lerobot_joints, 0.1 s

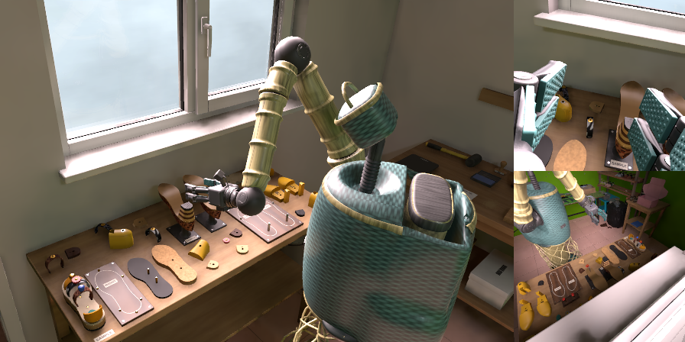R joints 148 1 61 133 74 94 153, 566 52 366, 89 -35 -28, -40 -90 -15, 70. Torso joints 580. Base. Camera 54 1133 1151, 24 -83 -51, -94 -32 7
{"j1.pos": 147.5, "j2.pos": 1.2, "j3.pos": 60.8, "j4.pos": 133.1, "j5.pos": 73.9, "j6.pos": 94.1, "j7.pos": 152.9, "grip.pos": 62, "t1.pos": 580.3, "forward.pos": 0.0, "left.pos": 0.0, "turn_left.pos": 0.0}

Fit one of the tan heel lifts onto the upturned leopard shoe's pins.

{"j1.pos": 144.0, "j2.pos": 2.7, "j3.pos": 56.5, "j4.pos": 131.8, "j5.pos": 69.9, "j6.pos": 91.5, "j7.pos": 152.7, "grip.pos": 60, "t1.pos": 580.2, "forward.pos": 0.2, "left.pos": 0.0, "turn_left.pos": 0.0}
